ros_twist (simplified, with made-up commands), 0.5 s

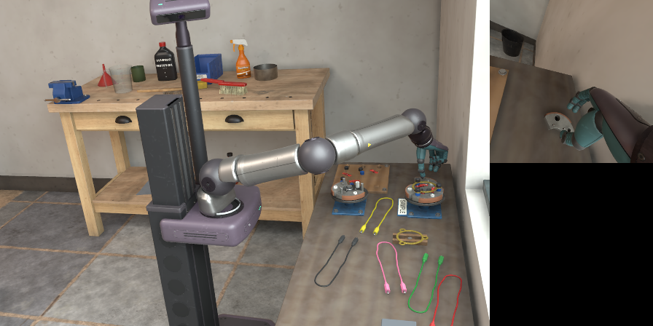R 674 288 48, 0 0 -100, 53 85 0, 45, tips 15 17 124, 24 76 126, 7 77 126, -10 40 66, -21 39 60. Base. Camera 662 -1427 829, -31 87 -39, 95 29 -10

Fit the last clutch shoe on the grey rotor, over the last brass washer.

twist: {linear: {x: 0.001, y: 0.000, z: -0.027}, angular: {x: 0.00, y: 0.00, z: 0.02}}
gripper: {position: 0.045}
thumb: {thumb_x: 0.000, thumb_y: 0.000, thumb_z: 0.000}
index: {index_x: 0.000, index_y: 0.000, index_z: 0.000}
middle: {middle_x: 0.000, middle_y: 0.000, middle_z: 0.000}
ring: {ring_x: 0.000, ring_y: 0.000, ring_z: 0.000}
little: {little_x: 0.000, little_y: 0.000, little_z: 0.000}
cmd_vel: {linear: {x: 0.000, y: 0.000}, angular: {z: 0.000}}
